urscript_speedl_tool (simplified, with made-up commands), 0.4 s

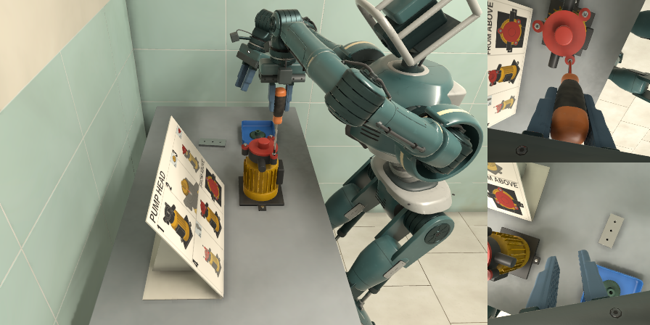R 8 530 1138, -35 91 -23, -53 1 85, 24. L 105 470 888, 0 100 -6, 99 1 11, 29. Base. Camera 808, 2 59 80, 100 -3 0

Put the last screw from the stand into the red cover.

right: speedl(in_tool([0.000, 0.000, 0.000, 0.00, 0.00, 0.00]), a=5)
right: rq_move(198)
left: speedl(in_tool([0.001, -0.004, 0.000, 0.16, 0.00, 2.20]), a=5)
left: rq_move(255)
set_base([0.000, 0.000, 0.000])
